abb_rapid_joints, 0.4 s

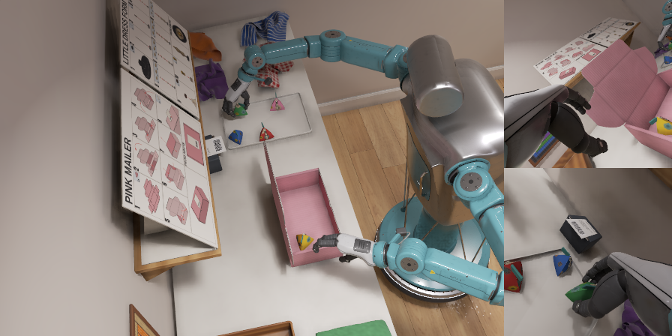R joints 94 51 -69 59 88 -60 -17, 699 -403 847, 0 0 -100, 93 35 0, 37, tips 15 19 124, 22 71 126, 4 71 125. L joints 78 98 -55 131 72 -23 26, 527 309 992, 52 -24 -82, -74 35 -57, 66, tips 15 -7 125, 21 -87 126, 4 -87 125. Torso joints 158. Base. Camera 681 882 2213, 1 -59 -80, -98 15 -12
T_ROB_R: MoveAbsJ [94.1,50.8,-69.4,59.2,87.7,-59.8,-16.6], vmax, fine, tool0;
T_ROB_R: g_MoveTo 36.8;
T_ROB_R: Set_thumb [15.2,19.3,124.2];
T_ROB_R: Set_index [21.7,71.3,125.6];
T_ROB_R: Set_middle [3.6,70.9,125.2];
T_ROB_L: MoveAbsJ [77.9,97.5,-55.3,131.4,72.3,-23.2,26.2], vmax, fine, tool0;
T_ROB_L: g_MoveTo 65.7;
T_ROB_L: Set_thumb [15.4,-6.6,124.7];
T_ROB_L: Set_index [21.2,-87.3,125.6];
T_ROB_L: Set_middle [4.2,-87.3,125.1];
Set_torso [157.7];
Set_base [0.0,0.0,0.0];

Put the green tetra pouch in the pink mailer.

T_ROB_R: MoveAbsJ [98.3,50.8,-71.5,58.9,89.1,-62.2,-16.0], vmax, fine, tool0;
T_ROB_R: g_MoveTo 21.8;
T_ROB_R: Set_thumb [15.3,24.8,123.7];
T_ROB_R: Set_index [20.7,67.3,124.6];
T_ROB_R: Set_middle [3.8,68.2,124.4];
T_ROB_L: MoveAbsJ [77.9,97.6,-55.5,131.4,72.1,-23.0,26.3], vmax, fine, tool0;
T_ROB_L: g_MoveTo 66.2;
T_ROB_L: Set_thumb [15.5,-6.3,124.7];
T_ROB_L: Set_index [21.2,-87.5,125.6];
T_ROB_L: Set_middle [4.2,-87.5,125.2];
